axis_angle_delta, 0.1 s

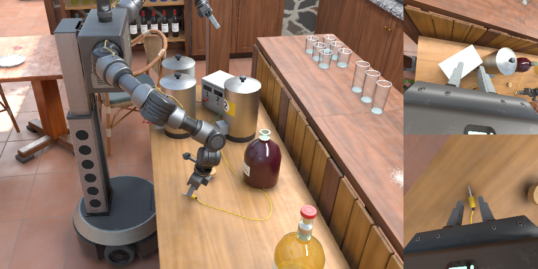R 401 -551 44, -30 17 -94, 48 88 1, 35. L 569 216 460, 57 -24 -79, -10 -97 22, 34. Base. Camera 353 -1828 1180, 6 83 -56, 100 -7 0

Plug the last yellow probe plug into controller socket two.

right position: 0.1 0.0 -2.0; rotation: -0.32 -0.36 0.88 0.2
left position: 0.0 0.0 0.0
base: 0.0 0.0 0.0
